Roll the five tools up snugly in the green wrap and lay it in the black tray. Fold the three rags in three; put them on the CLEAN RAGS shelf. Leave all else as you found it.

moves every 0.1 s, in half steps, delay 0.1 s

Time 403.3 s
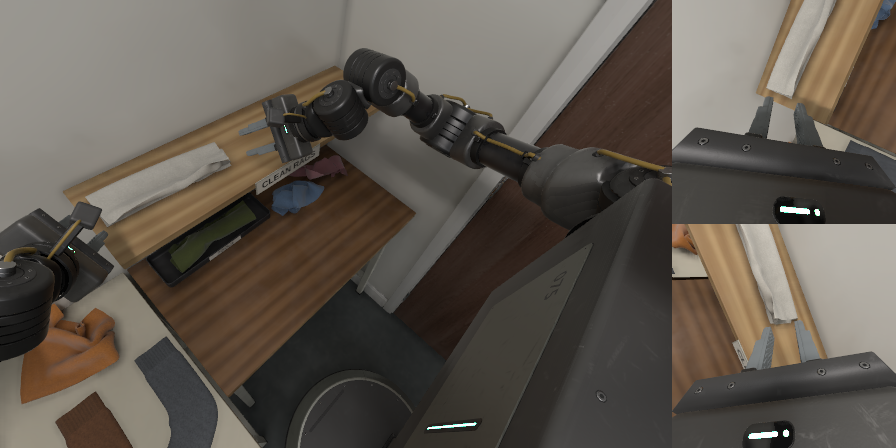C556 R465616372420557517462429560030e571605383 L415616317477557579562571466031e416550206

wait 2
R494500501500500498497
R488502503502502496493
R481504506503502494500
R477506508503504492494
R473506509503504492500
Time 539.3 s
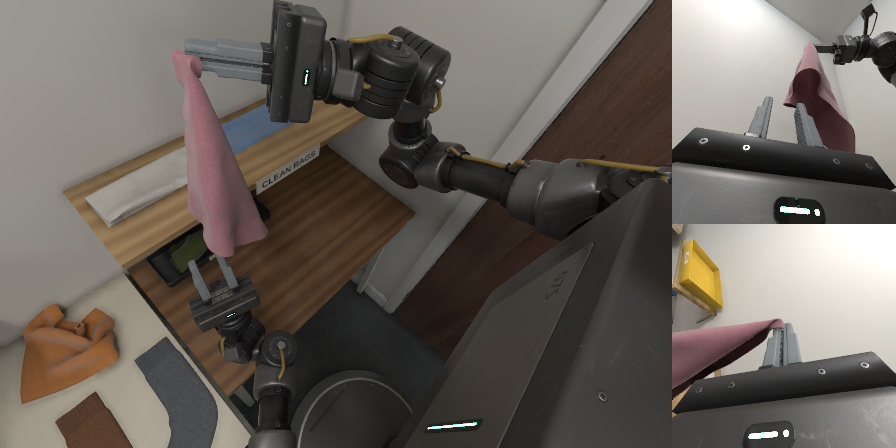C556 R465548327404486477509402519002e549612368 L458622309478409534586498551032e492656228

hold
hold
hold
hold
hold
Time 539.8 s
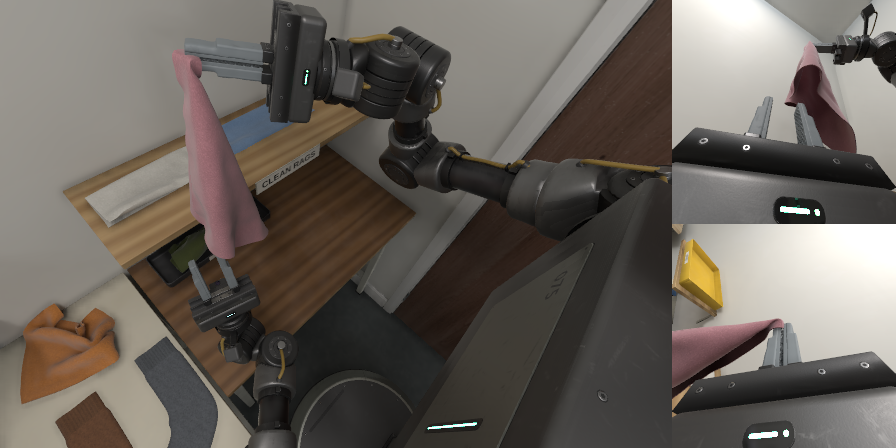C556 R465548327404486477509402519002e549612368 L458622309478409534586498551032e492656228

hold
hold
hold
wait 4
L504494502500500500497
L507488507
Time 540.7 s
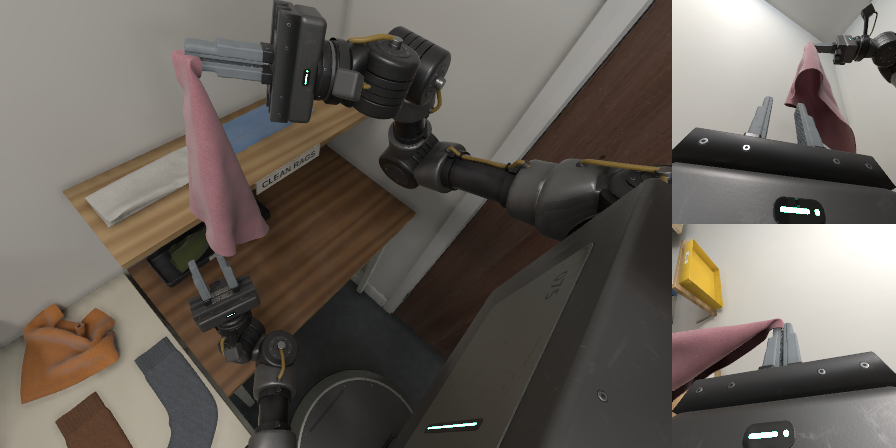C556 R465548327404486477509402519002e549612368 L459622309478409534586498551032e492656227

L511482513
L512476517
L508472517
L504470516
L497468514
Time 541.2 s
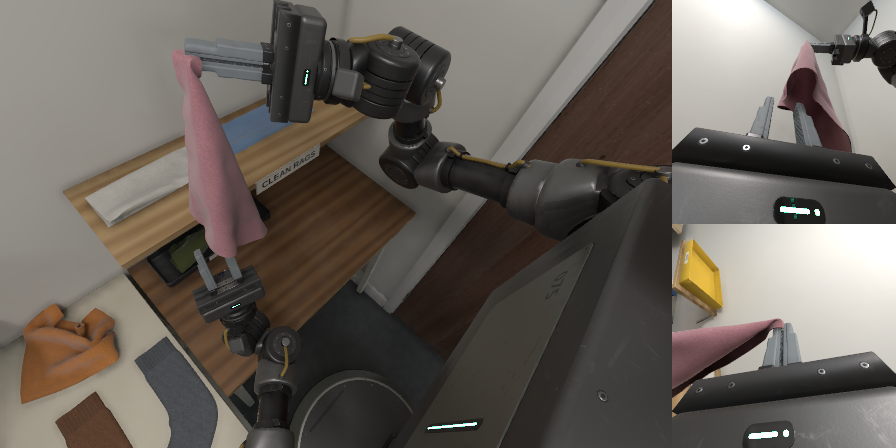C556 R465548327404486477509402519002e549612368 L461617313478408534586498551029e489655229

L495468513
L495472513
L495474511
L497480506
L496488504
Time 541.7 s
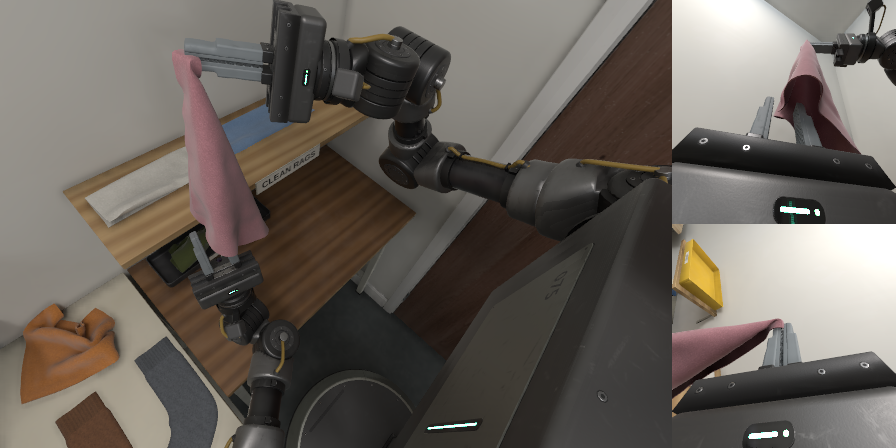C556 R465548327404486477509402519002e549612368 L460610315478408534586498551029e484654229

L498494502
hold
hold
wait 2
L500500500500500500471
hold
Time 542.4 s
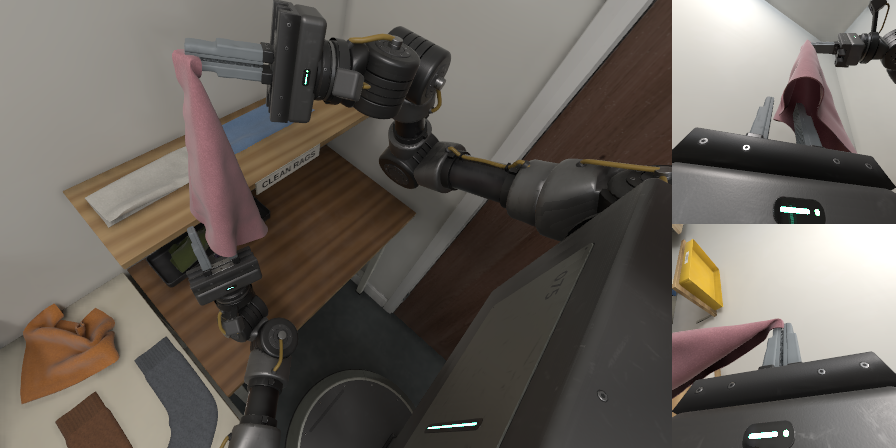C556 R465548327404486477509402519002e549612368 L459608316478409534586498551029e483653230

hold
hold
hold
hold
hold
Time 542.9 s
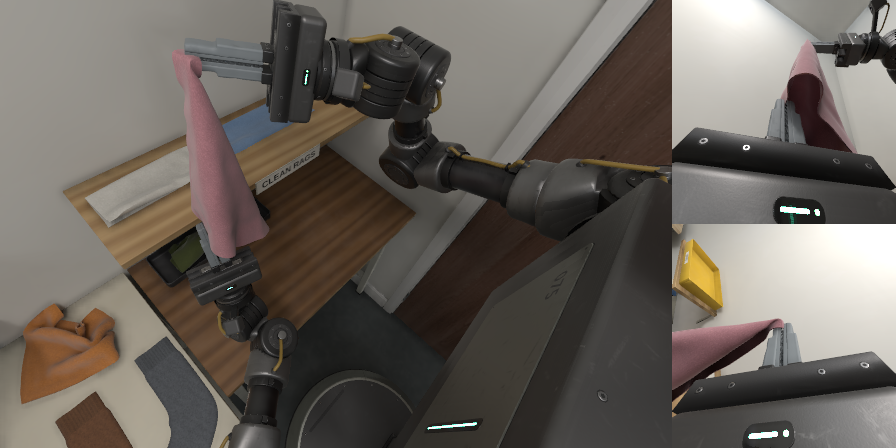C556 R465548327404486477509402519002e549612368 L459609316478409534586498551002e483653230

hold
hold
hold
hold
hold
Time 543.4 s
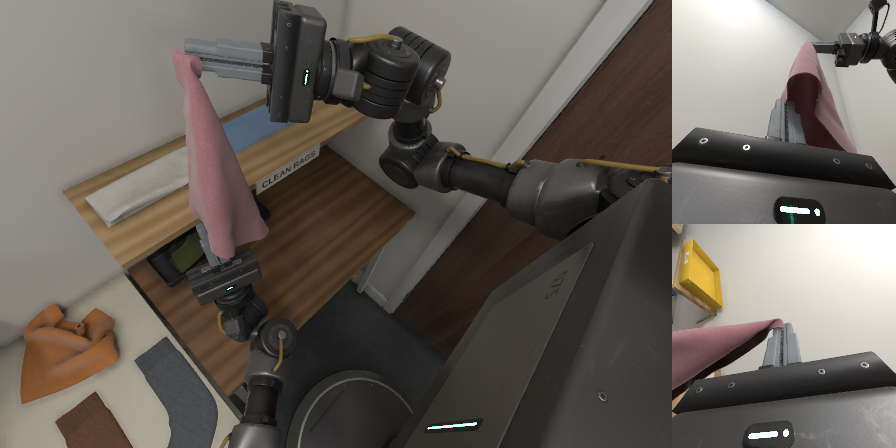C556 R465548327404486477509402519002e549612368 L459609316478409534586498551002e483653230

hold
hold
hold
hold
hold
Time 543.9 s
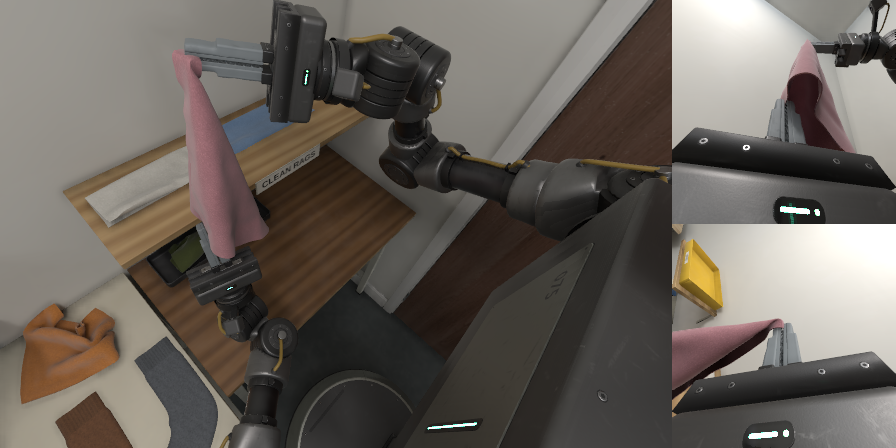C556 R465548327404486477509402519002e549612368 L459609316478409534586498551002e483653230

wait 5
R507508505 L498502496494500503500
R511518511498502498500 L495506494487498507500
R518532520497502494500e529520505 L493510493479498512500
R523540526497502492500 L493512493475498515500
R527546529497502492500 L491516493472496517500
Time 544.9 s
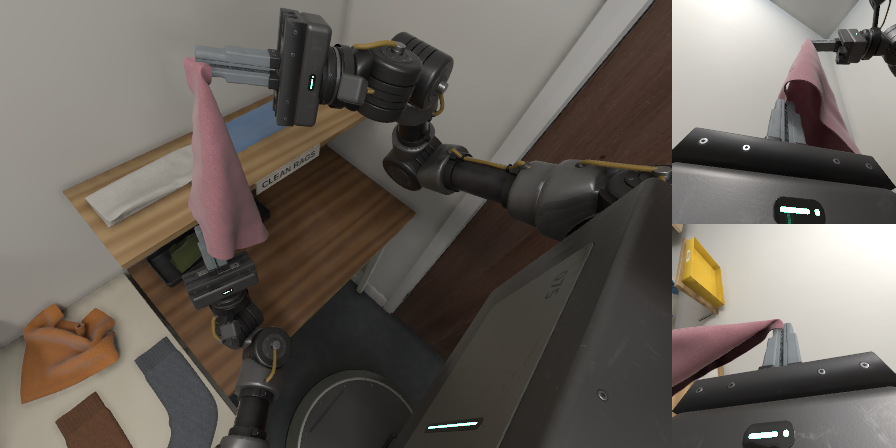C556 R467551329403487478508402520002e552614368 L458610315481411541585506552002e477652224

R527548529497502492500 L491516493470496517500
R527550529497502494500 L491516495470496517500
R525552530497504494500 L491518495470498517500e430466447
R523552528497504492500 L491518495472498519500
R521552526497502492500 L491518495472498519500
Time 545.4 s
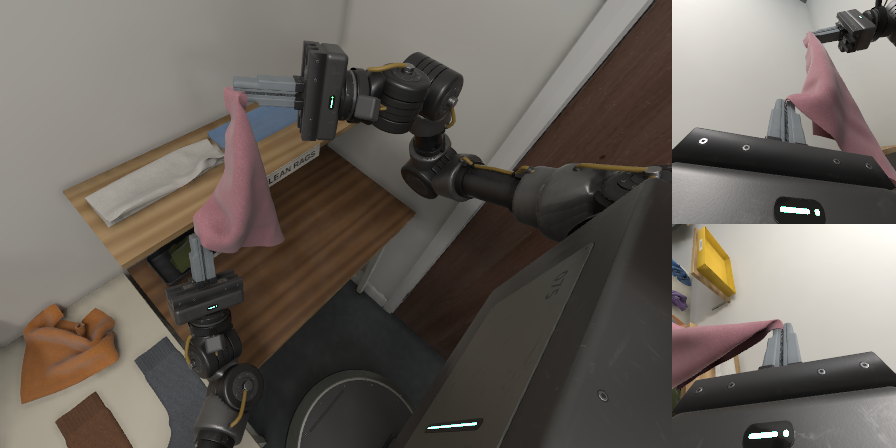C556 R473564337402493480503403523002e565622370 L456614314492422562581531550002e460646210

R521552524497502494500 L492518497472496517500
R521552524499502494500 L492520499470496517500
R519552524499502494500 L492522501470496517500
R516552522497502494500 L492522501472498517500
R515558525497504492500 L494516501479498512500
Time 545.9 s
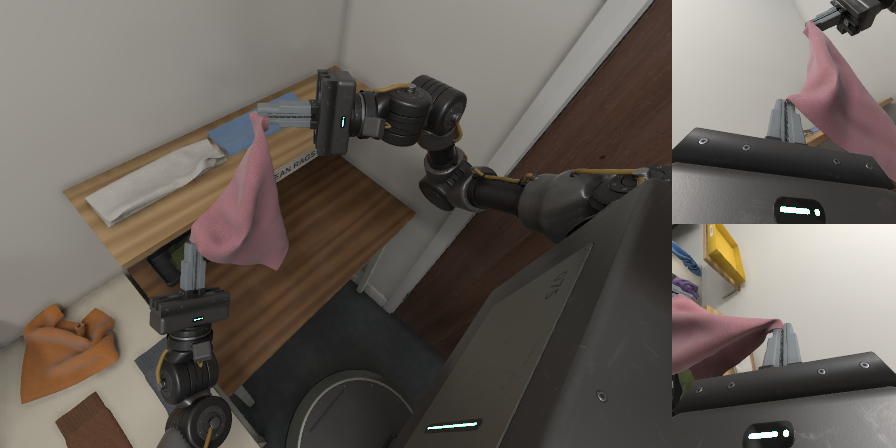C556 R479578344402499483497403524002e580631367 L454619313501441581572556540002e445635198

R517562526497504492500 L496512500485498508500
R517562524497502494500 L496514502483498510500
R516560522497502494500 L494520503475498515500
R514558521497502494500 L494526503472498517500
R512560521497502494500e535526470 L492526503470496517500e466458483
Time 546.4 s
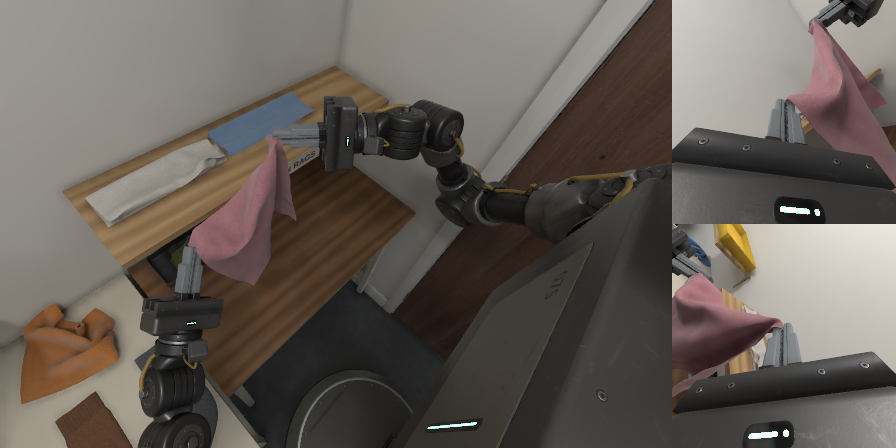C556 R483593350401504485492404527002e592638361 L452624314505457590565570530002e439628193

R510562521497504494500 L492526505473496515500
R510566521497504494500 L493524507475498515500
R510570521497502492500 L495524509477498512500
R510570521497502492500 L495522509477498512500
R510570521497502494500 L495526509475498515500
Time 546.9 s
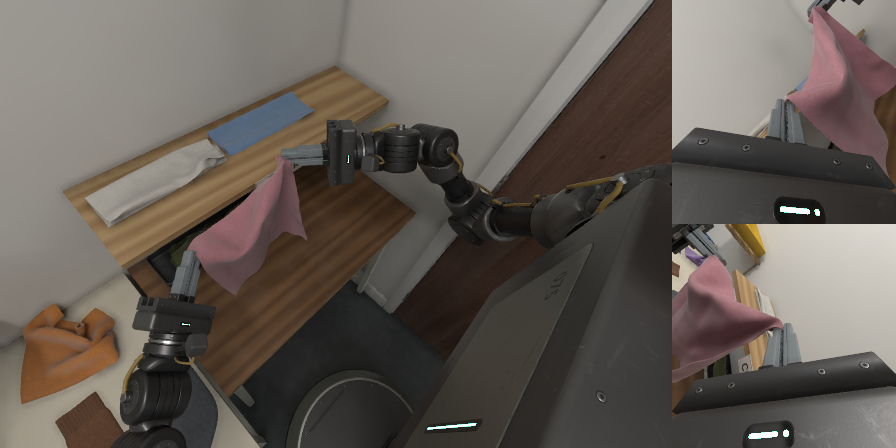C556 R485608354401508486488405529002e599643355 L451629315507476597555582516002e434622191

R508570519497502494500 L495530509472496517500
R506570517499504494500 L495532511470496517500
R506570517499504494500 L495532513472496517500
R506572517497502492500 L495530513475498515500
R506572517497502492500 L497526512477498512500
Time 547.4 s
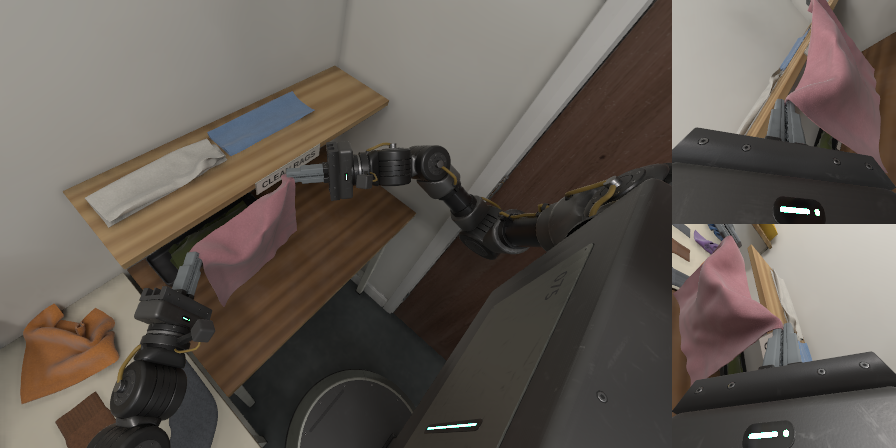C556 R487627359402514489483406531002e607648347 L449638318505502600541591496002e430615192

R506568516497502494500e510512477 L499522510481498510500
R505558512498502496500e506510477 L499516508485498508500
R503540510500502496500 L498512504488498505500
R501528506 L498508504492500505500
R500516504 L500504502494500503500
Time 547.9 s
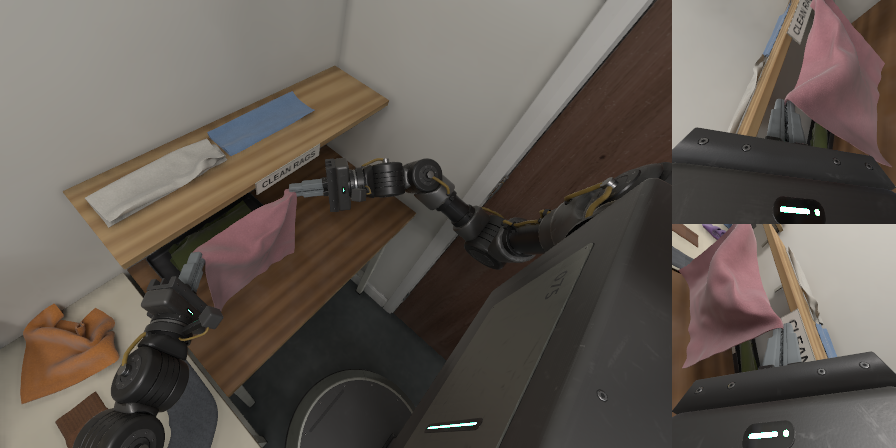C556 R488641363402517490480408533002e609649344 L449642320503516599535592484002e428613194

hold
hold
L500500500
hold
hold
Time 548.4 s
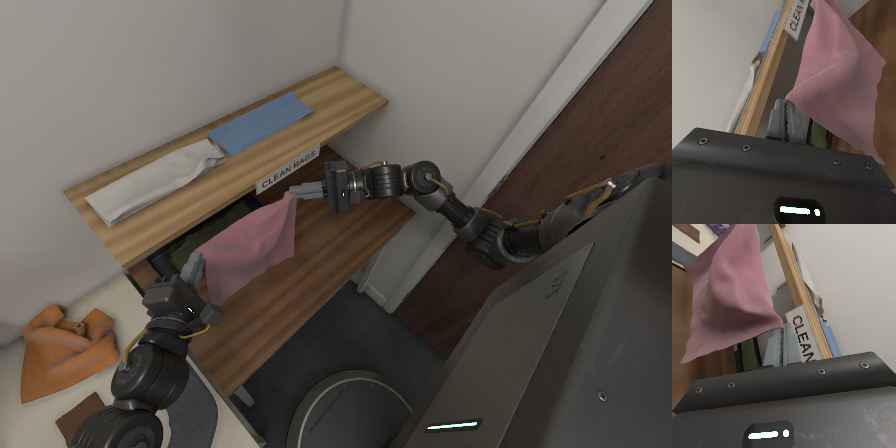C556 R488643363402518490480408533002e609649343 L449643321502518598534592482002e428613195

hold
hold
hold
hold
hold
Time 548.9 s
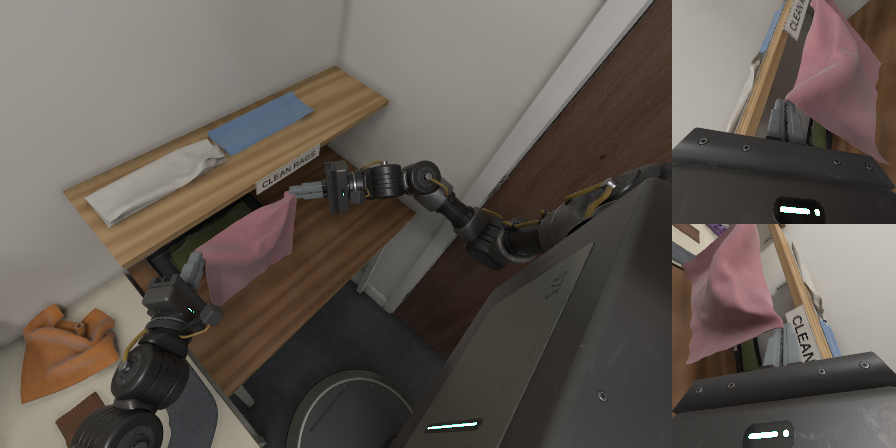C556 R488643363402518490480408533002e609649343 L449643321502518598534592482002e428613195

hold
hold
hold
hold
hold
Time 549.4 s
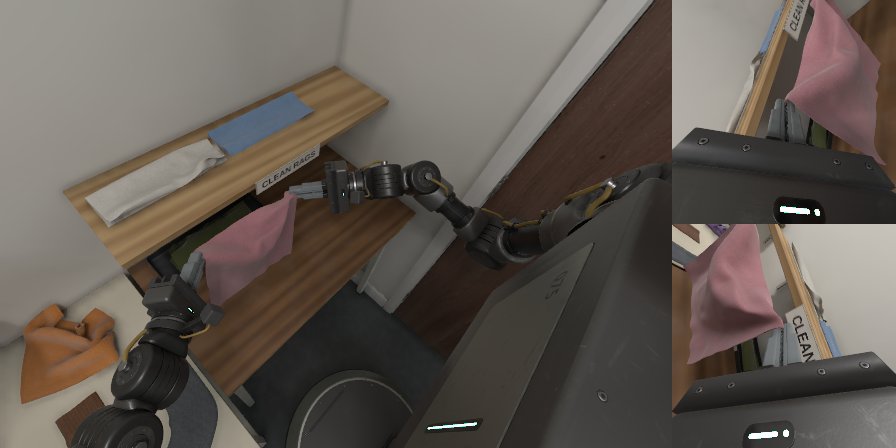C556 R488643363402518490480408532002e609649343 L449643321502518598534592482002e428613195

hold
hold
hold
R502506504502500502500 L500506502502500504500
R503512508505502506500 L501514506505498506500
R503518514507504507500 L501524512507496509500
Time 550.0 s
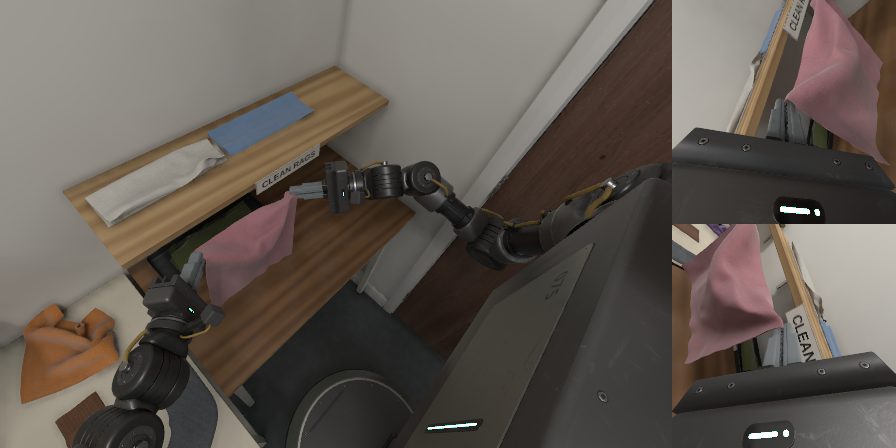C556 R489644364402517491481407531002e609650342 L449644321502517599533593484002e429614195

R504522518511504511500 L502530518509494513500e518534522
R504526520513506511500 L502532520512494515500
R502528522511506511500 L502532518512494515500
R502528522511506513500 L500530518511494513500
R502528524513506513500 L498532520511494513500
